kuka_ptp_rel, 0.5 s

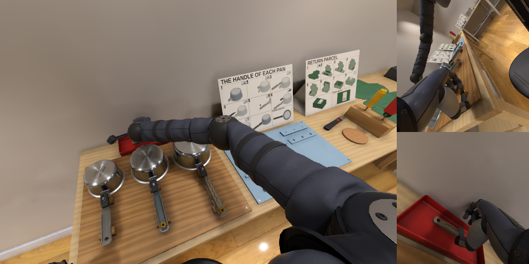R joints 71 3 -95 53 22 -56 78, 731 -3 830, 27 -10 -96, 96 -1 28, 13, tips 18 27 106, 17 66 108, 6 44 71, -10 41 62, -21 40 56. L joints -48 55 17 125 109 -53 -102, 273 252 822, 30 -30 -91, 1 95 -31, 5, tips 19 -32 107, 18 -59 108, 7 -45 63, -10 -42 56, -22 -42 50. Torso joints 689. Base. Head -23 46. Camera 124 -31 1402, 64 -27 -72, -39 -92 0

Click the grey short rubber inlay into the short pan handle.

R: PTP_REL {A1 2.98, A2 9.20, A3 1.17, A4 14.66, A5 2.57, A6 -0.65, A7 -5.18}
R: GRIP(16.4)
R: SET_thumb({thumb_x -0.9, thumb_y -1.8, thumb_z 0.0})
R: SET_index({index_x -0.6, index_y 1.3, index_z -0.2})
R: SET_middle({middle_x 0.8, middle_y -0.3, middle_z 0.9})
R: SET_ring({ring_x 0.1, ring_y 0.1, ring_z 2.3})
R: SET_little({little_x -0.7, little_y -0.1, little_z 2.1})
L: PTP_REL {A1 -0.04, A2 0.04, A3 -0.02, A4 0.16, A5 -0.14, A6 0.12, A7 0.16}
L: GRIP(0.0)
L: SET_thumb({thumb_x -1.6, thumb_y 0.1, thumb_z -0.9})
